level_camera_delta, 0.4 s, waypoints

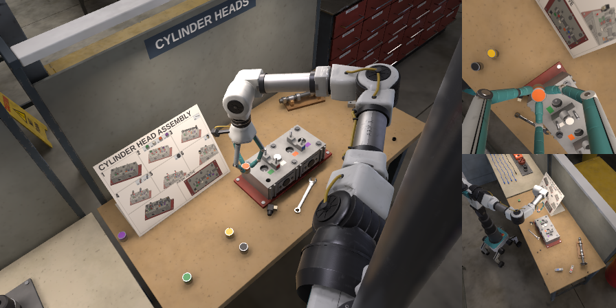R -46 936 773, 0 100 -1, 45 1 89, 24, tips 0 -20 199, 16 9 199, -15 9 199. Base. Camera 1952, -8 75 66, 99 10 0

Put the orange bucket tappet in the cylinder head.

R600500586500529499486t500508498i488492496m510494497 B500500500
